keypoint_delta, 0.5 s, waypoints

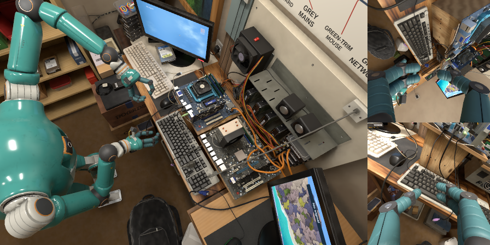R -132 892 339, 68 50 53, 73 -38 -57, 29, tips 0 -24 146, 12 23 147, -12 23 147. L -151 774 480, 63 63 -46, 77 -59 24, 30, tips 0 24 130, 12 -23 131, -12 -23 131. Base. Camera 1776, 2 91 42, 100 -2 0

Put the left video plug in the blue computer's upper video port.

R473680495451530503450513557t500500500i500500500m500499500 L500500500501500500501500500t500500500i500500500m500500500
